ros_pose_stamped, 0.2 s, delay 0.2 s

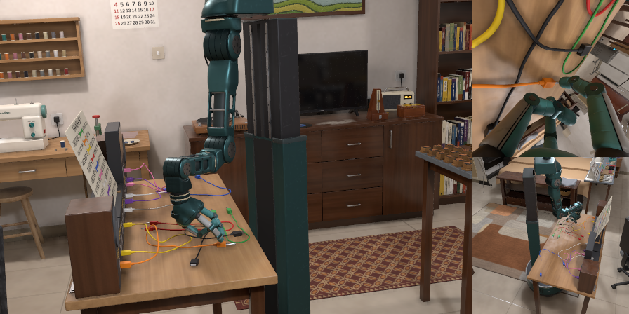R 259 195 29, -55 38 -74, -61 42 67, 37, tips 0 30 107, 22 13 152, -22 13 152. Base. Camera 1009 1494 628, -53 -82 -23, -83 55 -5
pose: {position: {x: 0.2587, y: 0.1949, z: 0.0294}, orientation: {x: 0.436, y: -0.826, z: -0.317, w: 0.167}}
gripper: {position: 0.0373}
thumb: {thumb_x: 0.0000, thumb_y: 0.0295, thumb_z: 0.1068}
index: {index_x: 0.0222, index_y: 0.0128, index_z: 0.1525}
middle: {middle_x: -0.0222, middle_y: 0.0128, middle_z: 0.1519}
base: {forward: 0.0000, left: 0.0000, turn_left: 0.000}

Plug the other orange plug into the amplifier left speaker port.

pose: {position: {x: 0.2600, y: 0.1945, z: 0.0099}, orientation: {x: 0.436, y: -0.826, z: -0.317, w: 0.166}}
gripper: {position: 0.0367}
index: {index_x: 0.0218, index_y: 0.0133, index_z: 0.1525}
middle: {middle_x: -0.0220, middle_y: 0.0130, middle_z: 0.1520}
base: {forward: 0.0000, left: 0.0001, turn_left: 0.000}
